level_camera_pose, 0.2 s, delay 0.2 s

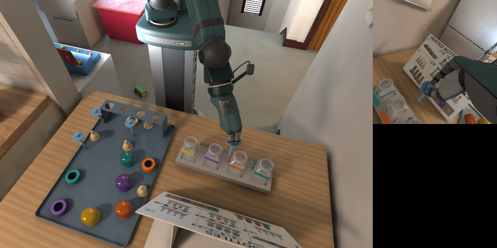R 144 534 353, 25 97 -3, 3 -4 -100, 2, tips 15 34 124, 16 58 125, 7 45 63. Base. Camera 812, 1 80 60, 100 -2 0
R536633338525597497503496400002t500500500i500500500m500500500 B500500500

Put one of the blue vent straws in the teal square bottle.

R562633337525597500516496401000t501509497i501492497m500500501
